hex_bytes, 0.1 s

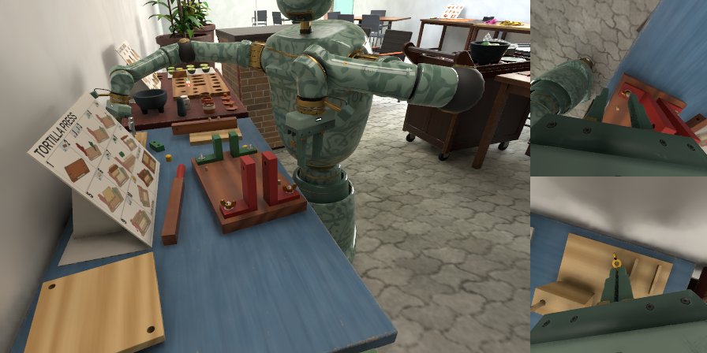R -583 436 1078, -26 93 -26, -71 0 70, 3. L 95 340 651, 0 100 0, -81 0 -58, 36. Base. Camera 483, -2 51 86, 100 3 0

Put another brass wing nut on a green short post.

84A7C86EC80F8017D8FFF800800800800800800AC8800800800
